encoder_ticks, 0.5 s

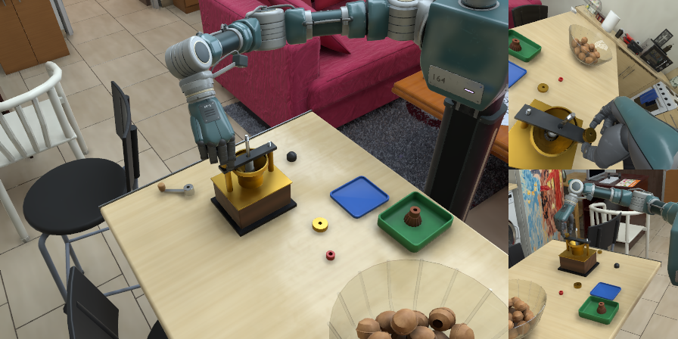R joints 84 46 -69 71 108 -80 -47, 623 -190 171, -1 0 -100, 31 95 0, 14, tips 15 26 124, 16 67 125, 6 43 74, -10 41 66, -21 39 59. Torso joints 678. Camera 1013 424 796, -45 -59 -67, -76 65 -7
3007,2568,1265,2855,3274,1137,1508,14,15,26,124,16,67,125,6,43,74,-10,41,66,-21,39,59,678

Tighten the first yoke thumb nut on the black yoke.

3035,2533,1239,2779,3334,1069,1360,0,16,35,122,16,54,123,6,43,72,-10,41,64,-21,39,57,672
